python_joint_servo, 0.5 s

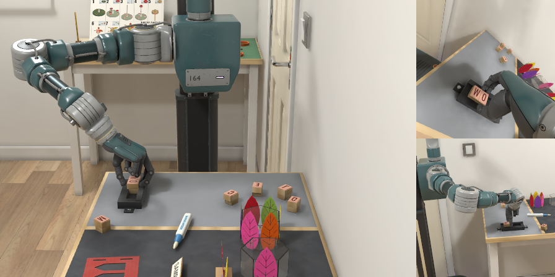R joints 87 73 -101 109 117 -55 -61, 436 -209 40, 0 0 -100, 9 100 0, 33, tips 15 22 124, 23 71 125, 6 70 125, -10 43 56, -22 41 51. Torso joints 619. Base. Camera 1804 -140 676, -93 9 -36, 9 100 0
arm.servo_j([1.519, 1.268, -1.763, 1.907, 2.042, -0.961, -1.065])
arm.gripper.move(0.033)
arm.move_thumb(0.015, 0.022, 0.124)
arm.move_index(0.023, 0.071, 0.125)
arm.move_middle(0.006, 0.070, 0.125)
arm.move_ring(-0.010, 0.043, 0.056)
arm.move_little(-0.022, 0.041, 0.051)
torso.move(0.619)
base.move(0.000, 0.000, 0.000)

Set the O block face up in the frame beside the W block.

arm.servo_j([1.558, 1.270, -1.729, 1.933, 2.045, -1.007, -1.020])
arm.gripper.move(0.047)
arm.move_thumb(0.015, 0.017, 0.124)
arm.move_index(0.023, 0.078, 0.125)
arm.move_middle(0.006, 0.079, 0.125)
arm.move_ring(-0.010, 0.039, 0.061)
arm.move_little(-0.021, 0.038, 0.055)
